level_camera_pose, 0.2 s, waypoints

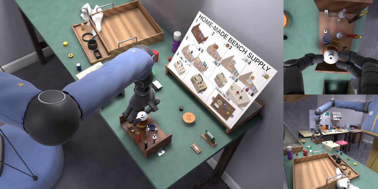R 0 1087 690, 0 100 1, -81 0 -58, 35, tips 0 -30 159, 15 28 160, -15 27 160. Base. Camera 1159, 0 80 59, 100 0 0
R500772423500600501419500442035t500500500i500500500m500500500 B500500500

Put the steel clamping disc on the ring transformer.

R500773423501600501419502441020t500503499i500498499m500498499
